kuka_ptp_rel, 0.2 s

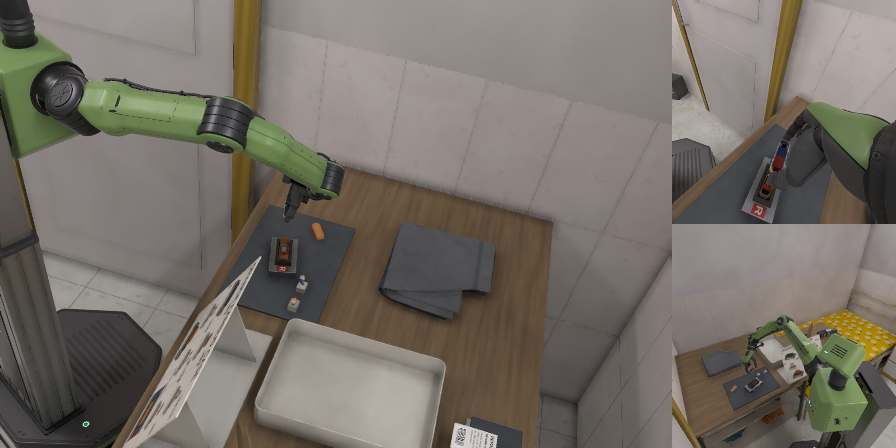R joints -51 115 74 57 92, 425 -446 195, -23 24 -94, 73 68 -1, 36, tips 15 11 124, 15 80 126, 6 44 67, -10 42 59. Torso joints 740. Camera -504 -1316 1312, 59 45 -67, 68 -72 11

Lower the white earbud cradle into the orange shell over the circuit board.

PTP_REL {A1 -0.05, A2 -0.06, A3 -0.10, A4 0.08, A5 -0.07}
GRIP(21.1)
SET_torso({t1 -19.8})
